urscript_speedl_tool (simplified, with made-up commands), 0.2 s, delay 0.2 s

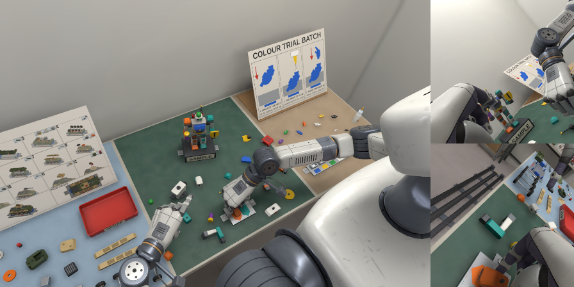R 113 929 438, -2 100 0, -82 -2 -58, 9, tips 14 27 124, 16 59 125, 7 45 63, -10 43 56, -22 42 50. L -52 811 363, 29 71 64, -30 71 -64, 72, tips 15 12 123, 15 -106 124, 6 -44 74, -10 -40 66, -21 -39 60. Base. Camera 960, 4 79 61, 100 -5 0

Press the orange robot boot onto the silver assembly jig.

right: speedl(in_tool([0.000, 0.000, -0.021, 0.00, -0.01, 0.19]), a=5)
right: rq_move(255)
right: set_thumb([0.000, 0.000, 0.000])
right: set_index([0.000, 0.000, 0.000])
right: set_middle([0.000, 0.000, 0.000])
right: set_ring([0.000, 0.000, 0.000])
right: set_little([0.000, 0.000, 0.000])
left: speedl(in_tool([0.000, 0.000, 0.000, 0.00, 0.00, 0.00]), a=5)
left: rq_move(64)
left: set_thumb([0.000, 0.000, 0.000])
left: set_index([0.000, 0.000, 0.000])
left: set_middle([0.000, 0.000, 0.000])
left: set_ring([0.000, 0.000, 0.000])
left: set_little([0.000, 0.000, 0.000])
set_base([0.000, 0.000, 0.00])
